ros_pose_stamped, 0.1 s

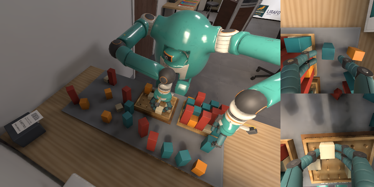R 462 49 822, -1 -1 -100, 6 -100 1, 32, tips 0 -25 145, 12 25 146, -12 25 146. L 533 322 888, -1 1 -100, 100 0 -1, 54, tips 0 36 145, 12 -35 147, -12 -35 147. Base. Camera 900 151 1406, -61 -31 -73, -48 88 2
right_pose: {position: {x: 0.4619, y: 0.0492, z: 0.8218}, orientation: {x: 1.000, y: 0.029, z: -0.003, w: 0.003}}
right_gripper: {position: 0.0325}
right_thumb: {thumb_x: 0.0000, thumb_y: -0.0250, thumb_z: 0.1449}
right_index: {index_x: 0.0115, index_y: 0.0246, index_z: 0.1463}
right_middle: {middle_x: -0.0115, middle_y: 0.0246, middle_z: 0.1462}
left_pose: {position: {x: 0.5334, y: 0.3222, z: 0.8881}, orientation: {x: -0.706, y: -0.708, z: 0.000, w: 0.005}}
left_gripper: {position: 0.0543}
left_thumb: {thumb_x: 0.0000, thumb_y: 0.0364, thumb_z: 0.1455}
left_index: {index_x: 0.0115, index_y: -0.0350, index_z: 0.1468}
left_middle: {middle_x: -0.0115, middle_y: -0.0351, middle_z: 0.1467}
base: {forward: 0.0000, left: 0.0000, turn_left: 0.000}

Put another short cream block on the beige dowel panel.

right_pose: {position: {x: 0.4624, y: 0.0488, z: 0.8182}, orientation: {x: 1.000, y: 0.029, z: -0.002, w: 0.003}}
right_gripper: {position: 0.0176}
right_thumb: {thumb_x: 0.0000, thumb_y: -0.0086, thumb_z: 0.1395}
right_index: {index_x: 0.0115, index_y: 0.0108, index_z: 0.1424}
right_middle: {middle_x: -0.0115, middle_y: 0.0108, middle_z: 0.1422}
left_pose: {position: {x: 0.5334, y: 0.3221, z: 0.8881}, orientation: {x: -0.706, y: -0.708, z: 0.000, w: 0.005}}
left_gripper: {position: 0.0549}
left_thumb: {thumb_x: 0.0000, thumb_y: 0.0367, thumb_z: 0.1455}
left_index: {index_x: 0.0115, index_y: -0.0358, index_z: 0.1469}
left_middle: {middle_x: -0.0115, middle_y: -0.0352, middle_z: 0.1467}
base: {forward: 0.0000, left: -0.0001, turn_left: 0.000}
